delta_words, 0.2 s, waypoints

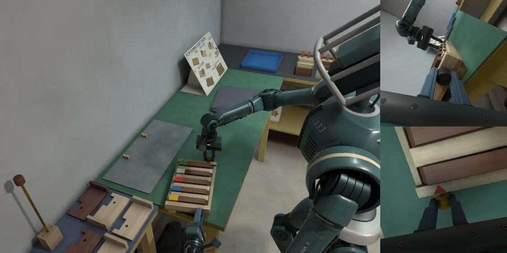R 56 945 991, 0 100 -1, -99 1 17, 24. L 4 950 695, 16 0 99, 18 98 -3, 25. Base. Camera 989, -2 60 80, 100 3 0

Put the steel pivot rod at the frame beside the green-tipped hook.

R left 1 up 1 near 1 tipnear 1 ccw 1 close 23 L away 1 tipaway 0 close 25 B500500500
